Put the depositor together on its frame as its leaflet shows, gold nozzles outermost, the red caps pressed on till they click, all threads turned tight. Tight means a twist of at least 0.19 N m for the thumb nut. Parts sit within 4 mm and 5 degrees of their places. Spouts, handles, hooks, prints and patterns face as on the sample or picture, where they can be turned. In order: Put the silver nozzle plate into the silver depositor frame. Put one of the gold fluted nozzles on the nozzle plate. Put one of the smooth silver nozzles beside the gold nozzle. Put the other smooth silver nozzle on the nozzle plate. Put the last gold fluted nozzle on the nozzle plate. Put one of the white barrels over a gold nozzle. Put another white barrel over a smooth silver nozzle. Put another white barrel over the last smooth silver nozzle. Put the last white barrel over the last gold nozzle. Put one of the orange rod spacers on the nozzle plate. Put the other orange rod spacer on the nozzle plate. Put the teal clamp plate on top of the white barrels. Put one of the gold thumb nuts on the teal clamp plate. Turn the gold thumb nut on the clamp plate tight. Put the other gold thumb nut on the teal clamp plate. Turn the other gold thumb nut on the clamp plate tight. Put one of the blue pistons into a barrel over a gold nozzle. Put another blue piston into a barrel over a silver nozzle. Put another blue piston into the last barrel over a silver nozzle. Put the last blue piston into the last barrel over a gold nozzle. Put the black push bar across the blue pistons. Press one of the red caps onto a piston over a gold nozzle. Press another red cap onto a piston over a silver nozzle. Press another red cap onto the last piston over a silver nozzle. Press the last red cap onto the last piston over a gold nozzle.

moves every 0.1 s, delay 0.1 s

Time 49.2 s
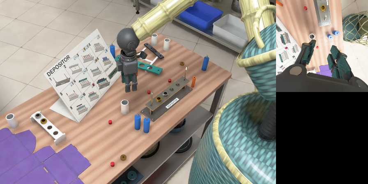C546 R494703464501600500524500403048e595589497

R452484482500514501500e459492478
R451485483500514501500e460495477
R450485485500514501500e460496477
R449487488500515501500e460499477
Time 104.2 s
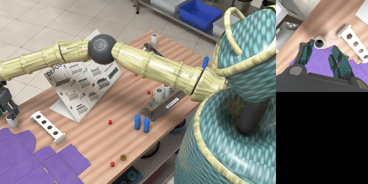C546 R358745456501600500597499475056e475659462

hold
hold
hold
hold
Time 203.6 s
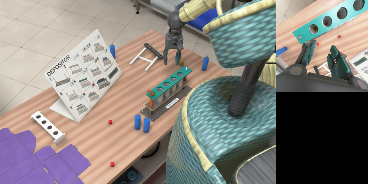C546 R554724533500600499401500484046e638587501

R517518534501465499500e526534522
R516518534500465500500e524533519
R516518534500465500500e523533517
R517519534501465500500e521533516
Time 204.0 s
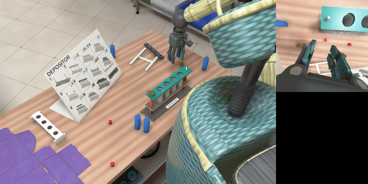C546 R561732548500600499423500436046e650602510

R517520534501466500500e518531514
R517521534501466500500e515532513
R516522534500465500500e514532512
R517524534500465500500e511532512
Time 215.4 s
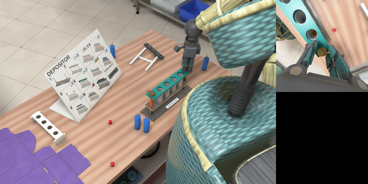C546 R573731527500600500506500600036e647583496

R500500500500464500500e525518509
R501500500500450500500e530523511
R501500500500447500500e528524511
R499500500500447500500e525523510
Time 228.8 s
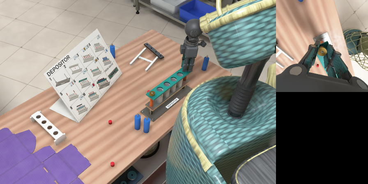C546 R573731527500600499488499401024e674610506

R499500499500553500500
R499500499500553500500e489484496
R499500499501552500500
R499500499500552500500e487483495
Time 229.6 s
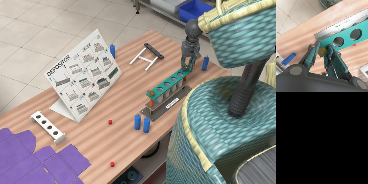C546 R573731527500600500401500515024e661595501

R499500499500555500500e475476490
R499500499500556500500e471475489
R499500499500556500500e469475488
R499500499500556500500e465475487
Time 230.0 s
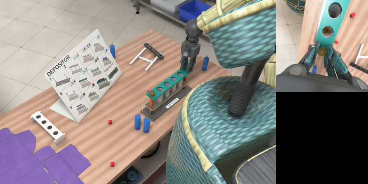C546 R573732527500600499445500584024e649585497

R499500499500555500500e462476486
R499500499500548500500e465479486
R499500499500528499500e479488492
hold
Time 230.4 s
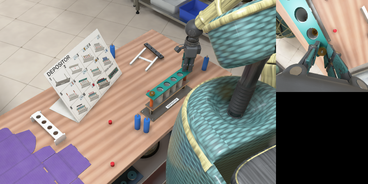C546 R573732527500600500507500600024e636577492

hold
hold
hold
R499500499500499500512
hold
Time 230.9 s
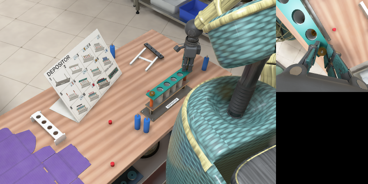C546 R573732527500600500508500600024e636577492

hold
hold
R500500500500493500500
R500500500500473500500e520511508
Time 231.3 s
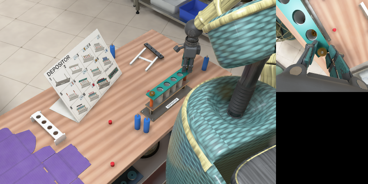C546 R573732527500600500504500600036e637577492

R500500499500454500500e534520513
R501500500500445500500e538524514
R500500500500444500500e536525513
R499500500500445500500e532525513
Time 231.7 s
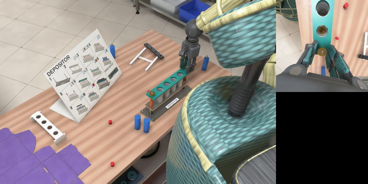C546 R573732527500600500434500575036e652587498

R499500500500445500500e529525511
R500500500500445500500e526524510
R500500499500445500500e523523509
R499500500500446500500e520521508
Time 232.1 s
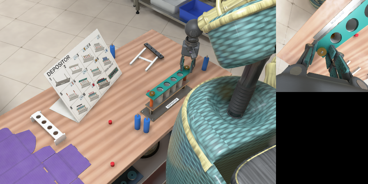C546 R573732527500600499400500502036e663597502

R499500500500447500500e517520506
R500500499500447500500e516519505
R500500499501447500500e514518505
R500500500500447500500
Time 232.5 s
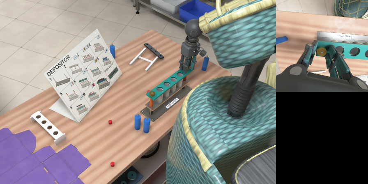C546 R573732527500600500429500429036e670606504

R499500500500447500500e511516505
R499500499500448500500
R500500499500447500500e509515504
R500499500500447499500e509516504
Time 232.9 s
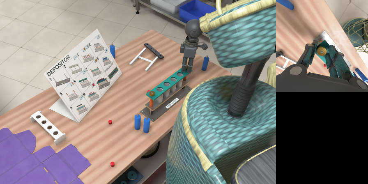C546 R573732527500600500501500400036e675612506

R499500500500447500500
R499500500500447500500e507511502
R500500499500448500500
R500500499500448500500e506511502
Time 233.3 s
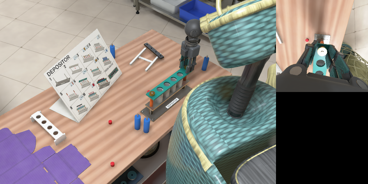C546 R573732527500600499572500430036e678617507

R499500500500448500500
R500500500500450500500e506510502
R500499500500450500500
R500500499500450500500e505510502
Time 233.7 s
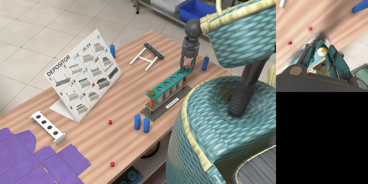C546 R573732527500600499600500500036e680621508

R499500499500450500500
R500500500500449500500e504509501
R500500500500449500500
R500500500500451500500e504508501
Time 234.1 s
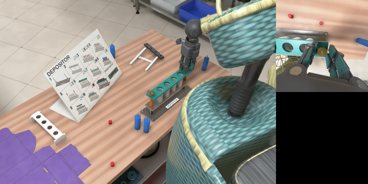C546 R573732527500600499572500569036e682625509

R499499499500467500500
R499500499500487500500
hold
R500500500500500500464
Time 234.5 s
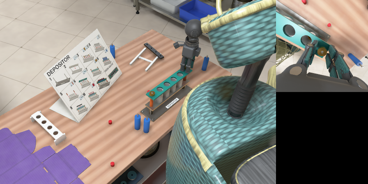C546 R573732527500600499548501588036e682626509

R500499500
hold
hold
R499500499500502500500
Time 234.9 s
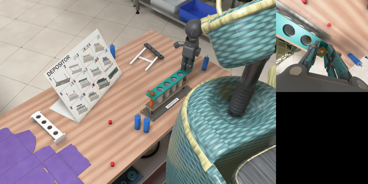C546 R573732527500600499548501588024e682626509

R499500499500518500500
R499500499500537500500e498496500
R499500499500548500500
R499500499500550500500e497493499
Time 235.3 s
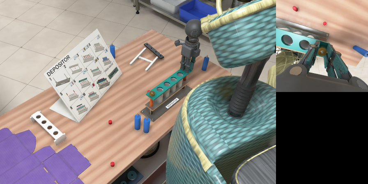C546 R573732527500600499583500556024e681624509

R499500499500550500500
R499500499500550500500e497494499
R499500499500550500500
R499500499500551500500
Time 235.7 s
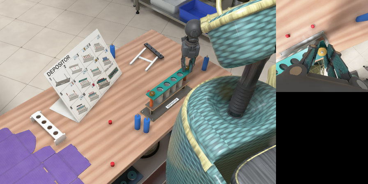C546 R573732527500600499599500485024e679621508

R499500499500551500500e478462492
R499500499500551500500e471453489
R499500499501552500500
R499499499501553500500e483478493
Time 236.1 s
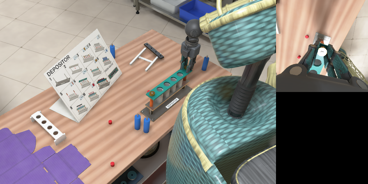C546 R573732527500600500560500420024e670606505

R500499499500553500500
R500499499500553500500e484481494
R499499499500553500500
R499499499500554500500e481480493
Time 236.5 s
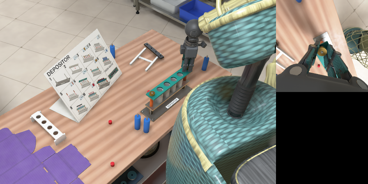C546 R573732527500600500484500401024e663597502

R499499499500555500500
R499499499500555500500e476477491
R499499499500555500500
R499499499500556500500e470476488
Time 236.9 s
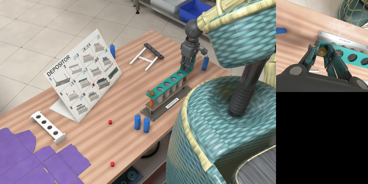C546 R573732527500600500417500445024e652588498

R499499499500556500500
R499499498500555500500e464476486
R499499498500555500500
R499499498500555500500e459478484
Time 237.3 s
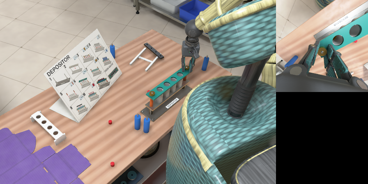C546 R573732527500600500403500525024e637577493

R499499498500555500500
R499499498500556500500e457483483
R499499498500556499500
R499499498500555499500e459488483
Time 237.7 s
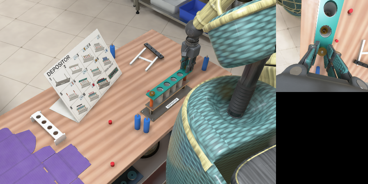C546 R573732527499600500454500589024e619570486

R499499498500554499500
R499499499500538500500
R499499499500516500500
hold
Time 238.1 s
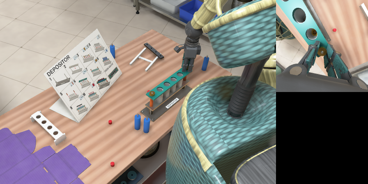C546 R573732527500600500508500600024e608568482

R499499499500500500500
hold
R499499499500512500500
R499499499500530500500e482497493
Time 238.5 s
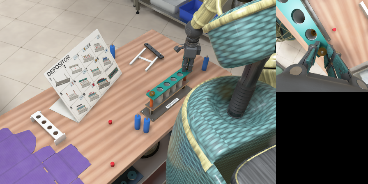C546 R573732527500600500515500599024e606567481

R499499498500540500500
R499499498499542500500e463497484
R499499498499542500500e450499479
R499499498500541499500e444502477
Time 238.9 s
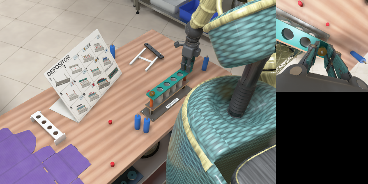C546 R573732527499600500570501572024e591567475

R498499498500529499500e458503482
R499499499500513500500
hold
hold
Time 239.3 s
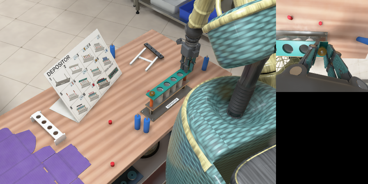C546 R573732527500600500586500550024e580568471

R499499498500521500500
R499499498500538500500
R498499498500528500500
R498499499500511500500
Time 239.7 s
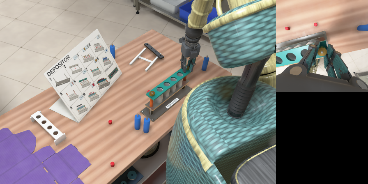C546 R573732527500600500599500517024e573569468

hold
hold
R499499499500499500512
hold
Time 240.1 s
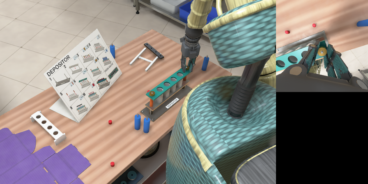C546 R573732527500600500599500515030e572569468

hold
hold
R500500499500496500500
R500500499500478500500
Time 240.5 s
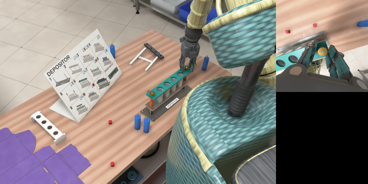C546 R573732527500600500598500517036e573569468

R500499500500458500500
R500500500500449500500e535495515
R501500500500447500500
R500500500500447500500
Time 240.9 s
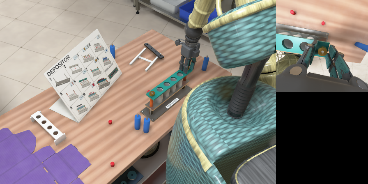C546 R573732527500600500564500577036e586567473

R499499499500448500500
R499499500500448500500e533500514
R500500500500448500500
R501500500500447500500e534503514
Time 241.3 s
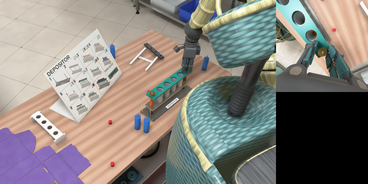C546 R573732527500600500490500599036e599567478

R500500500500447500500
R500500500500448500500e535506514
R500500500500448499500e537508515
R500500500500448499500
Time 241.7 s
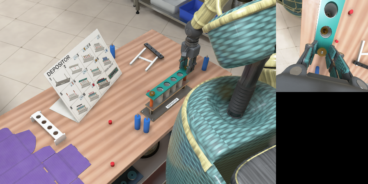C546 R573732527500600500421500562036e615569484

R500500500500448500500
R500500499500448500500e540514516
R500500499500448500500
R500500500500447500500
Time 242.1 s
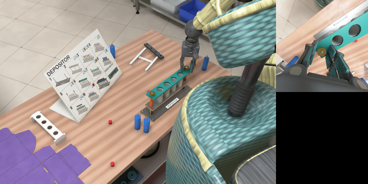C546 R573732527500600500401500487036e632575491

R499500500500447500500e540522516
R499500500500448500500
R500500500500448500500e536525514
R500500500500448500500
